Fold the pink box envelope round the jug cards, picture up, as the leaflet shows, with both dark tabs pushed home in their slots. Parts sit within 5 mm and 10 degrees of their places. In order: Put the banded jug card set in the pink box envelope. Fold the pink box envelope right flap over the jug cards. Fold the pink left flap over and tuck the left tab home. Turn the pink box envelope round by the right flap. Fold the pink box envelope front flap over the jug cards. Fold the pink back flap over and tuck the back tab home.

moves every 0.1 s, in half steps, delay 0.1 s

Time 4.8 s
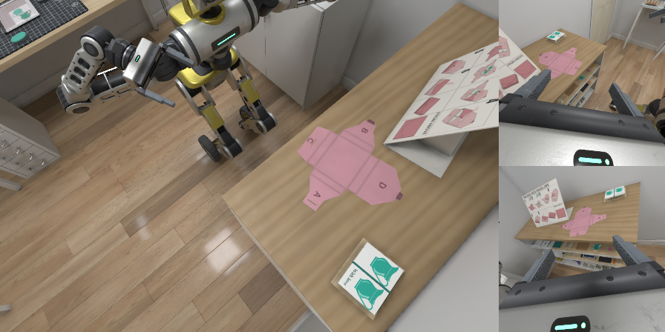C567 R445622363587539471461519410110e344649379 L543616433481544412407521530110e566658509

hold
R500494500 L500494500
R500482500e500482500 L500482500e500482500
R500464500e500466500 L500464500e500466500
R500452500e500452498 L500452500e500450502
R500450500e503454490 L500450500e499448508
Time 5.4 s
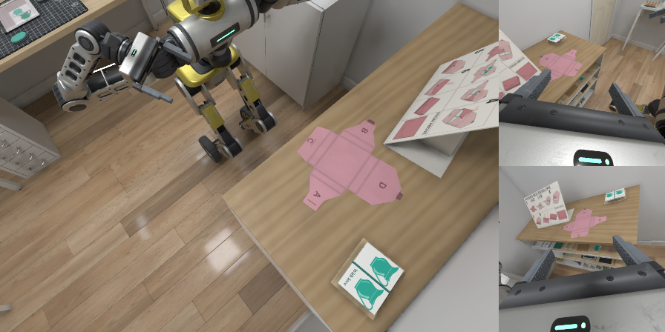C567 R445616363587539471461519410110e344645379 L543610433481544412407521530110e566653509

R500458500e503460494 L500458500e499456504
R500464500e500466498 L500464500e500464500
R500468500e500468502 L500468500e500468498
R500466500e500466502 L500466500e500466500
R500474500e497470508 L500472500e501474496
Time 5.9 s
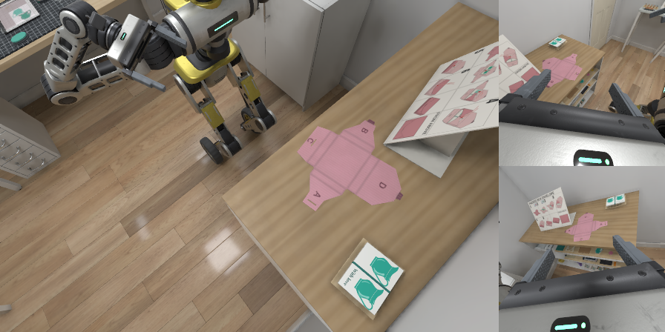C567 R445605363587539471461519410110e345635378 L543600433481544412407521530110e566642510

R500486500e494480513 Le501490490
hold
hold
hold
hold
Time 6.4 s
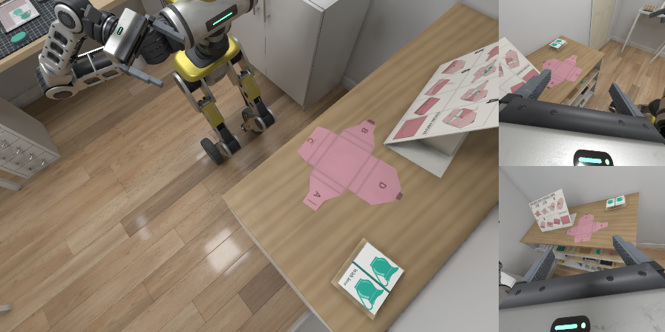C567 R445603363587539471461519410110e344630380 L543597433481544412407521530110e566639509

R500500500 B500500499
B502500494
B505500485
B509500473
L500500498 B513500463
B516499453
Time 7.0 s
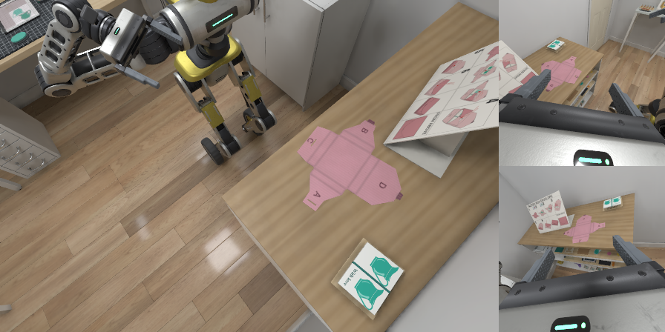C567 R443603362586539467457519412110e342630382 L544597428477544413408521534110e569639502

L500500498 B519499445
R498500500 L498500498 B522499437
R498500500 B524499431
L500500498 B525498425
B526498422
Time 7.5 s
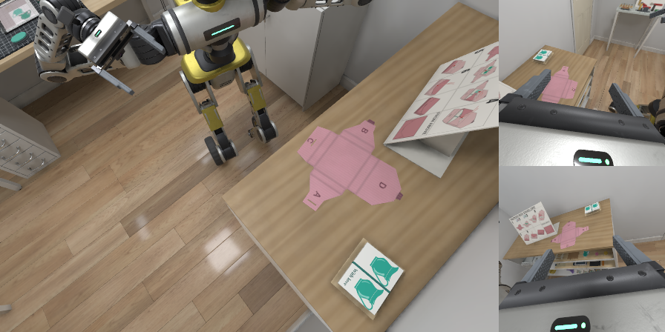C567 R429603357577539450440519422110e336630398 L542597400460544420418521553110e583639467

B527498419
B528498418
B528498419
B527498421
B525498425
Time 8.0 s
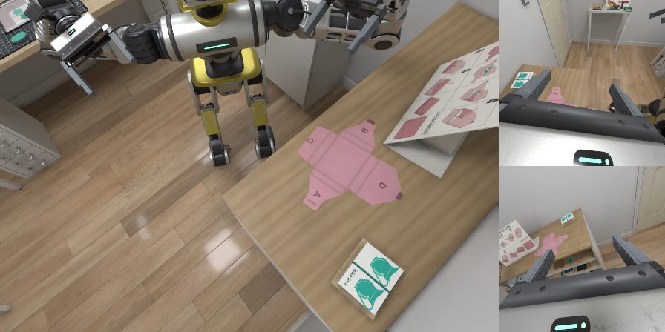C567 R409603354559539429420519444110e332630421 L529597362438544435437521575110e588639414

B524498429
B522498436
B519499443
B516499451
B513500460
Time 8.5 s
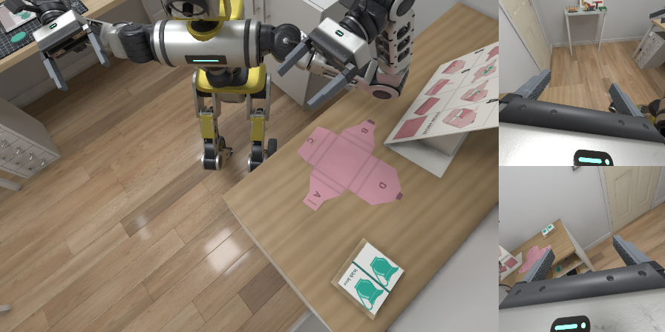C567 R391603356539539417408519465110e333630440 L510597334424544453457521588110e580639370

B510500471
L502500502 B507500482
R502500500 B503500492
R502500498
L502500500
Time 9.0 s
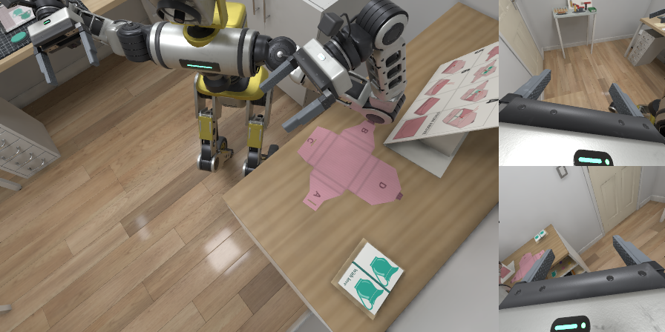C567 R385603358531539413405519474110e335630448 L501597325419544460466521592110e574639354

hold
hold
hold
R484486475508506489495 L496502471503496496500
R466470446516512476488 L497506437507492493500
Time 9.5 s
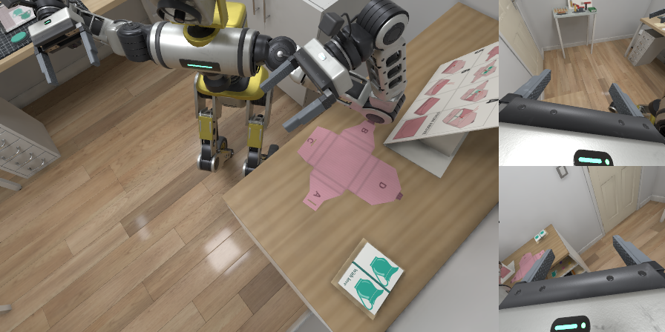C567 R385603358531539413405520475110e335630447 L501597324419544460466521592110e574639354

R451466412525518465500 L511518403510486489500e504470499
R446472387533524456493 L528532385512482488500
R453490371537528455500 L542544383512480486500
R463508367539530457494e496482354 L555552391512480486500
R475526371542534460500e508486370 L568560401512480486500
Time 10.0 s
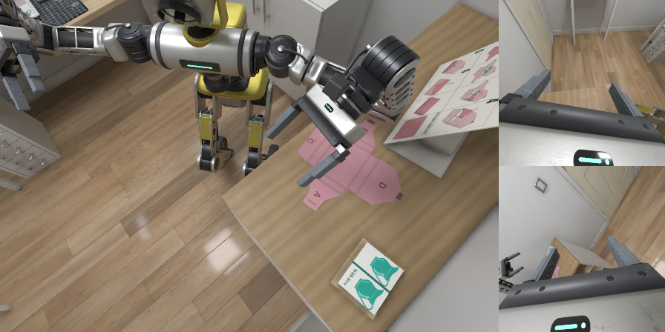C567 R373597331531551420417555503085e327623417 L507605298431557455455516588110e574634352

R487542375544536464494e521484376 L577566408514482486500
R500562379545536468500e529490385 L580570415514482486500
R511576384547538473494e536492394 L583572421512480486500
R522586396548540477500 L584574428513480484500
R530596405549540481497 L587578432513480484500
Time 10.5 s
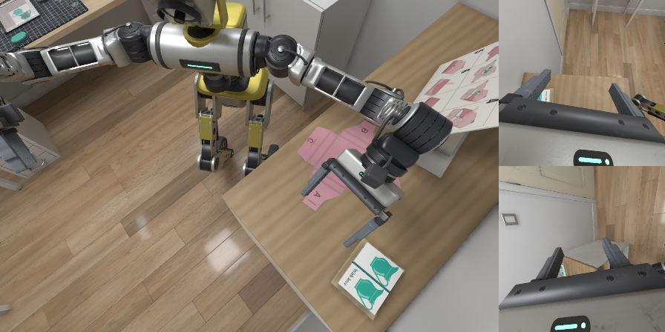C567 R372612299527573437445565552073e332620384 L527623275447570452443512581110e572636349

R541608419548542487500 L586582436514480486500
R551614431550542491500 L586584438512480486500
R560616448551542498500 L585588444513482484500
R566618461550542502500 L583592448513482484500
R574620479547544507500 L578598453512482486500
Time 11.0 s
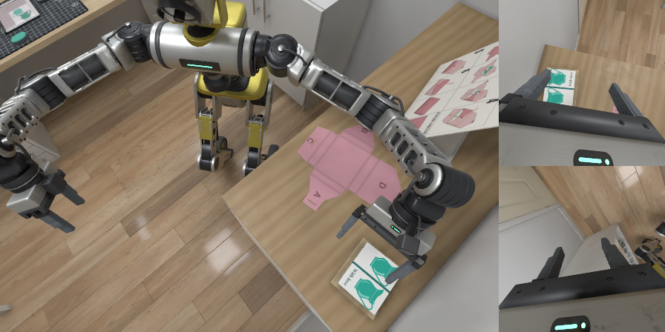C567 R384641281516593468479535591070e348621360 L550645258466582455432511572110e570637346

R576616491547542513500 L569600460510484487500
R568594502538534516500 L549592473505490493500
R551568510526526514500 L529574484
R527536510513514508500 L511540494
L502512498
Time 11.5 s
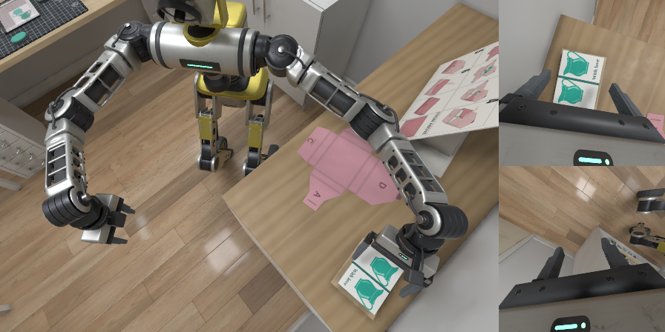C567 R401666280500600499508501600070e369625344 L563668251475587457426512566110e566641343

R500500500
hold
L500502500
L500520500
L498538498
L498548498
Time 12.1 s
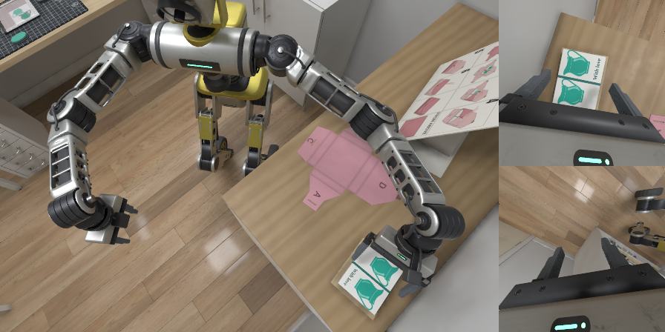C567 R401666280500600499508501600070e371626344 L563670251476587456426513566110e567642343

L499548496
L498540498
L500530498
L507516493
L514506488502500500500
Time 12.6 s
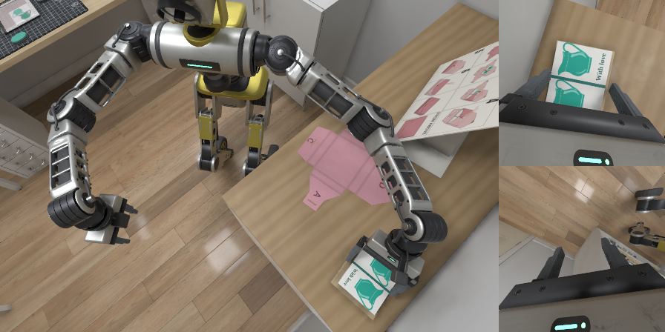C567 R401666280500600499508501600070e371626344 L563681250476587457426512566110e566646344

L512502490505500505500
L505506497509500509500
L502508498510500512500
L500506500510500512500
L498504500
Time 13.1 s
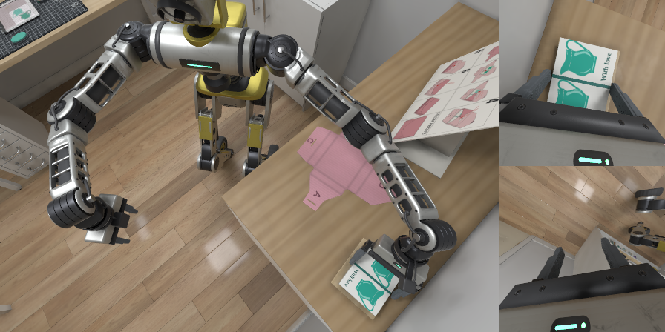C567 R401666280500600499508501600070e371626344 L565683248470587462426504567110e561644338

L498502502502500502500
hold
hold
hold
L500500500500500500495
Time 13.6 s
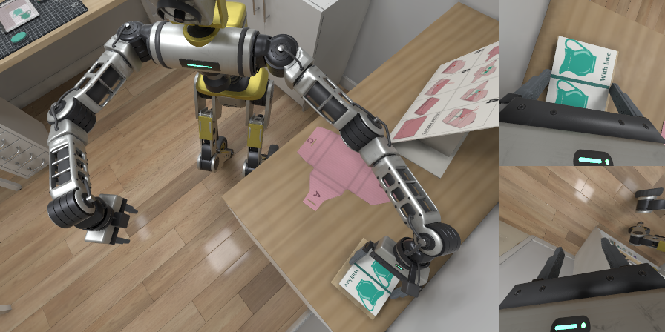C567 R401666280500600499508501600070e371626344 L565683248467587464426500567110e560643336

hold
L500500500500500500495
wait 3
L490478502
L475456506
L447446516
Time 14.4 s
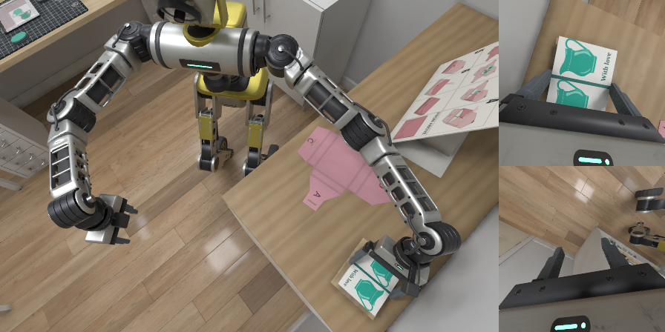C567 R401666280500600499508501600070e371626344 L563680249468587464426500567108e560643336

L419450526
L402458530500510500500
L398464531500520502500
L396472531502528502500
L394478533502532502500e486514488
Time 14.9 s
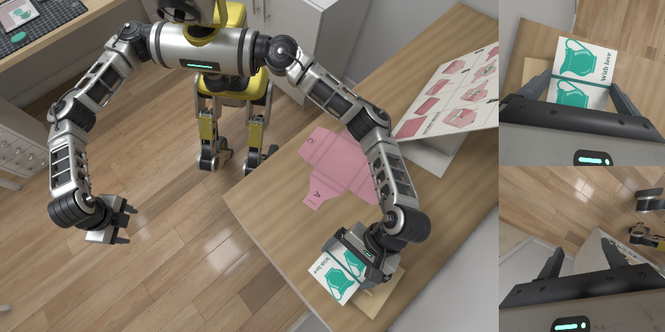C567 R401666280500600499508501600070e371626344 L541669256465588467432500573108e565644342

L392482530500534500500
L394484531500532500500
L394484533500532500500
L394488533500534502500
L394490531500534502500
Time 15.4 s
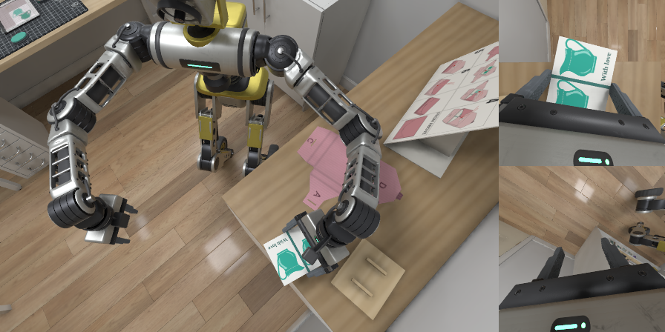C567 R401666280500600499508501600070e371626344 L513665265457588479457500590108e560647338

L394492533500532500500
L394494533500532500500
L394496533500532500500
L394496531502532500500
L394498531500532500500
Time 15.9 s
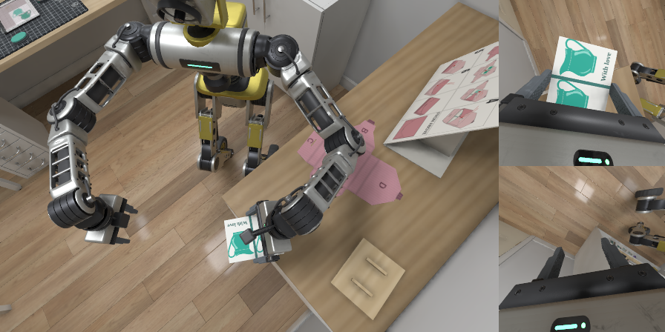C567 R401666280500600499508501600070e371626344 L485663273452588493485500599108e549649330

L396502533500532502500
L394504533500532502500
L394506531500532500500
L394508531500532500500
L396512531500524500500e422508482
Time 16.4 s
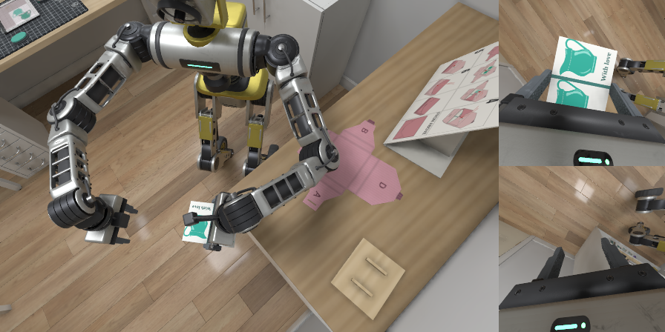C567 R401666280500600499508501600070e371626344 L457664282452588507515500599108e532650321

L400518531500514500500
L421526525500506502500
L447528516500502502500
L474520508
hold
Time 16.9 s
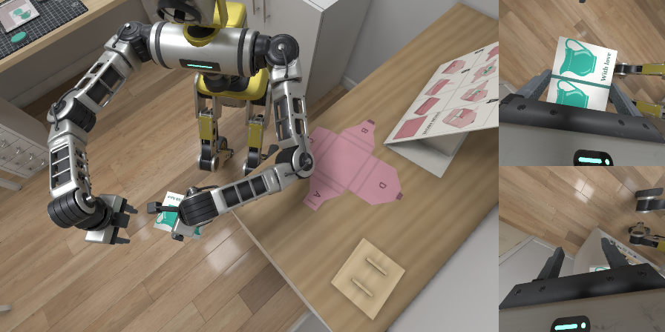C567 R401666280500600499508501600070e371626344 L436670289453587512525500597108e516652319

hold
hold
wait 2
B499500505
B499500514
B498500525
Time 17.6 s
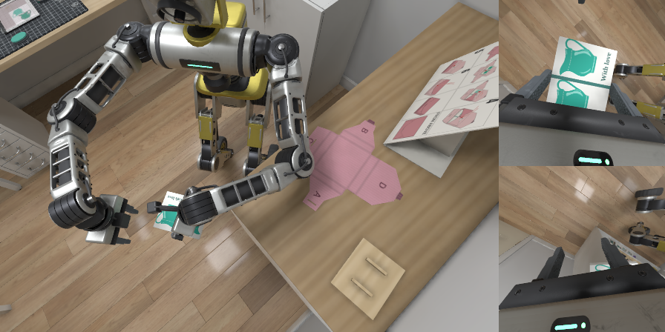C567 R403666279500600499507501600070e371626343 L437670289453587512524500597108e516653319

R502500498 L502500498 B497500534
B496500543
B495500552
R502500500 B495500560
L502500500 B494499566
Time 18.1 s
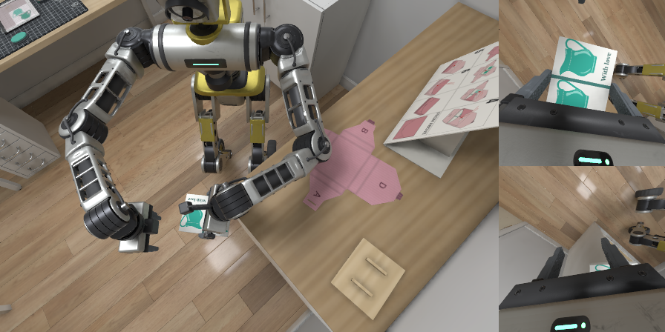C567 R424666274500600499492501600070e382626334 L457670289452587504509500600108e529652330

R502500500 B494499571
B493499576
B493500580
B493500582
B493500583
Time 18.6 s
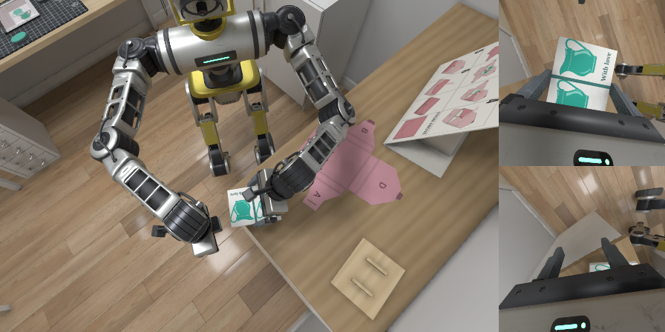C567 R464666274500600500465500594070e406626320 L491670297452587491481500598108e548653355

R500500500 B492499582
B493499580
B493499577
L500500500 B494500573
B494500568
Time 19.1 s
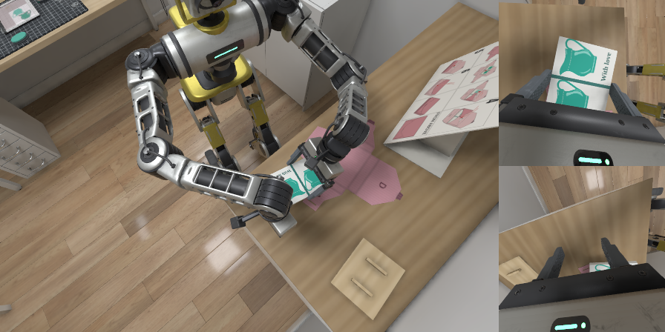C567 R504666285500600500439500579070e436626313 L524670315457587477453500588108e562653388

B495500561
B495500554
B496500545
R498500500 L498500500 B497500536
L498500498 B498500527
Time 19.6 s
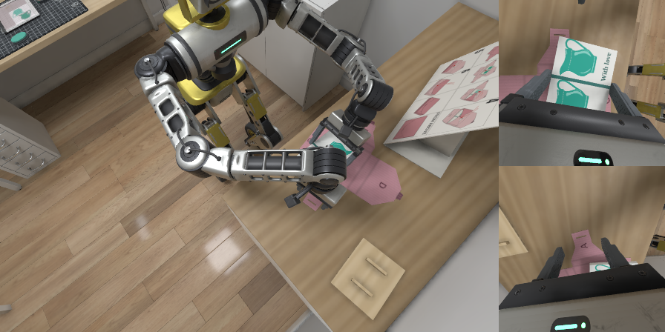C567 R529666300500600499424501565070e458626313 L542670333462587469436500577108e565653414

R498500498 L498500498 B498500517
R498500498 L498500498
hold
hold
hold
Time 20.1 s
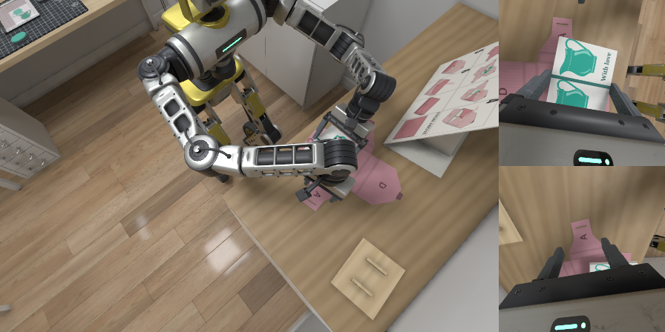C567 R533666303500600499422501562070e463626314 L545670337464587468433500575108e565653420

hold
hold
R500520500
R498540498500500500497
R498550498
R498546498502502500500
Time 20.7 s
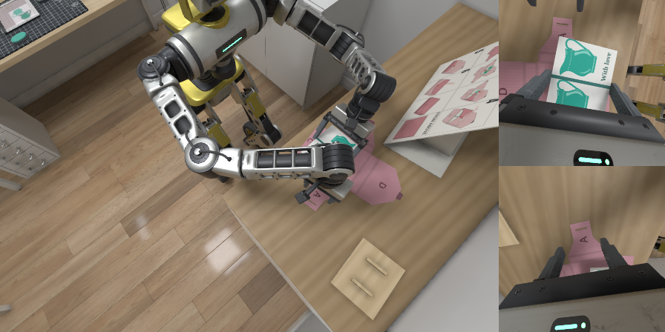C567 R533672303500600500422501562067e463628313 L545670337464587468433500575108e565653420

R498546500
R498548498500500500496
R498548498
R498546498
R500538500
